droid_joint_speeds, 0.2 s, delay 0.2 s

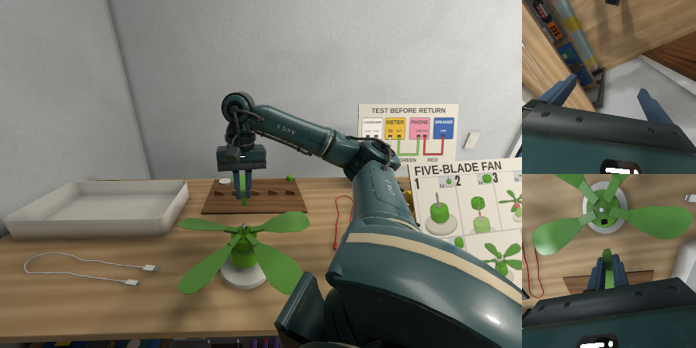R joints 112 80 -90 105 -80 111 -106, 376 -422 170, -1 -1 -100, 73 68 -1, 14. L joints 138 29 -119 76 -50 98 -141, 485 191 287, 0 0 -100, 0 100 0, 110. Torso joints 266. Base. Head -55 24. Camera 82 -76 428, 52 -75 -41, -82 -57 0

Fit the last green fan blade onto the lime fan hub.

[-0.06, 0.04, -0.02, 0.12, -0.04, -0.09, 0.06, 1.00, 0.00, 0.01, 0.00, 0.01, 0.00, 0.00, 0.00, 0.00, 0.000, 0.000, 0.000, 0.00, 0.00, 0.00]
